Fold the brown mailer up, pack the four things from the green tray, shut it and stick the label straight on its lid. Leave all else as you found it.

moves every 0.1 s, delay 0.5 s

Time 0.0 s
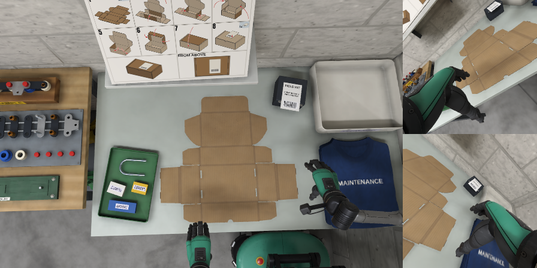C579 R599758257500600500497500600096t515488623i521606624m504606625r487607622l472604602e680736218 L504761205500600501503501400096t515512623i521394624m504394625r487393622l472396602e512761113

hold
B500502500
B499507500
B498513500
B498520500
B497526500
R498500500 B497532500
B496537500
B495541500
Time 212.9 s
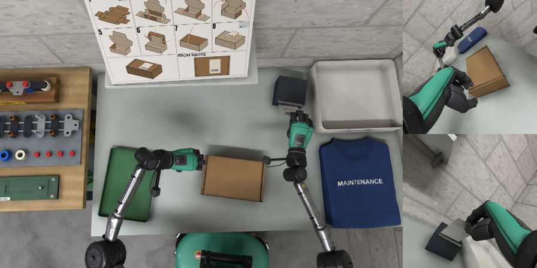C579 R586758313514564576510423563000t515542623i521553625m504554625r488551621l472551609e614758185 L492764270514599501401514494030t515476624i521431626m504430625r488430621l473428609e428738198

R469497466500498498500
R469499466499498498500
R470500466e492509492
R470502466500499498500e491508493
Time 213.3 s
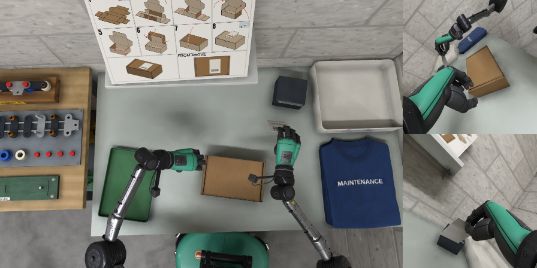C579 R572755298514564575507423564000t515542623i521553625m504554625r488551621l472551609e615762180 L492764270514599501401514494030t515476624i521431626m504430625r488430621l473428609e428738198

R470503466500498498500
R470502467
R473504469499498499500
R477508473499498498500 L503500500
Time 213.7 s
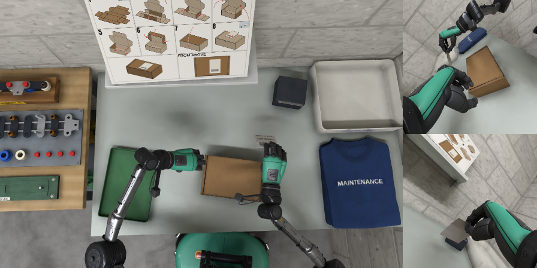C579 R559753284513564576503424564000t515542623i521553625m504554625r488551621l472551609e613767176 L492764270514599501401514494030t515476624i521431626m504430625r488430621l473428609e428738198

R483513481 L518503502500501501500
R490517486e499504493 L535506505500502502500
R496517487 L543509506500502503500
R498515486 L545508506500502502500
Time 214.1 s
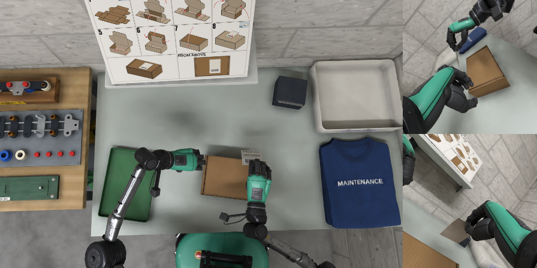C579 R546754269513564576500423564000t515542623i521553625m504554625r488551621l472551609e608771172 L492764270514599501401514494030t515476624i521431626m504430625r488430621l473428609e428738198

R498515485r500499500 L544508505501502502500
R498515485t502510496i500493498 L543508505501502502500
R498516486 L542508505501502502500
R499518488 L543508506500502502500
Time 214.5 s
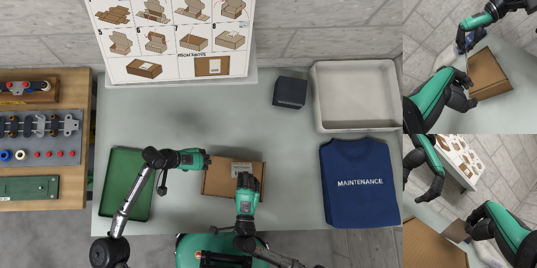C579 R538759259513564576497424565000t515542623i521553625m504554625r488551621l472551609e605774168 L500765271512599500401512495030t515476624i521431626m504430625r488430621l473428609e433739202

R500518490r500499500 L543507506500502502500
R499516492 L540507505501502502500
R499509496 L525505502501502501500
hold
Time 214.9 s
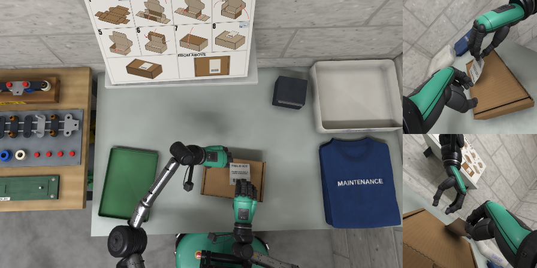C579 R537766253513564576497424565000t515542623i521553625m504554625r488550621l472551609e606775163 L519769274509600500400509499030t515476624i521431626m504430625r488430621l473428609e446741209

hold
L499499500
hold
R499499500500503500500
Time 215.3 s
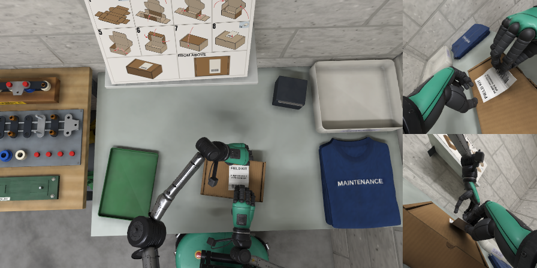C579 R537773248513564576497424565000t516542623i521553626m504554625r488550621l472551609e608777159 L537773276505600500400505502030t515476624i521431626m504430625r488430621l473428609e461741215

R498499500500505500500
R497499500500506500500
R497499500500505500500
R499499500500503500500e494500504
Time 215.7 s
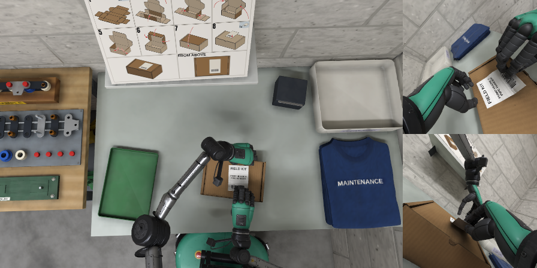C579 R537774248513564576497424565000t516542623i521553626m504554625r488549621l472551609e608777158 L539773276505600500400505503030t515476624i521431626m504430625r488430621l473428609e463741216

hold
hold
hold
R500503499 L500501493
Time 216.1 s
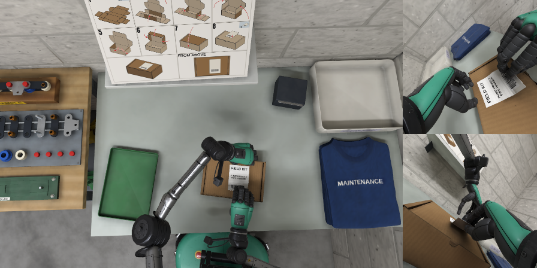C579 R536774248517564575501424565000t516542623i521553626m504554625r488549621l472551609e604778159 L539773277505600500400505503030t515476624i521431626m504430625r488430621l473428609e463740216

R500506498 L500503486
R499507498 L499506484e488505494
R499506498 L498508484e487505494
L499511487
